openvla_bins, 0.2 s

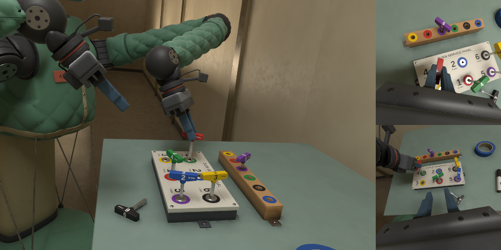R -139 -48 620, 58 68 45, 34 30 -89, 30. L 13 27 809, 39 91 13, -26 24 -94, 12. Camera 361, 11 -95 -28

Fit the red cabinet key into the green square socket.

128 128 128 128 128 128 69 127 130 128 130 128 127 0
